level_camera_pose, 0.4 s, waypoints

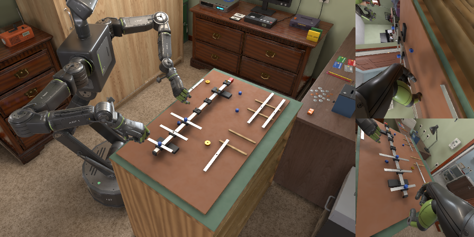R -197 913 805, 0 100 0, 99 0 13, 15, tips 18 26 107, 17 68 107, 6 43 74, -10 40 66, -21 39 60. L 34 1011 1188, 75 65 -9, 17 -6 98, 18, tips 15 -24 124, 15 -71 126, 6 -43 74, -10 -41 66, -22 -39 60. Base. Camera 1926, -2 70 72, 100 3 0
R451728451500600500599500513015t500500500i500500500m500500500r500500500l500500500 L508753547575565491517494598018t500500500i500500500m500500500r500500500l500500500 B500500500

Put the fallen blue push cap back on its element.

Rt500500501r500500499l501500500 L509753546570567525469496595018i500501500r500500499
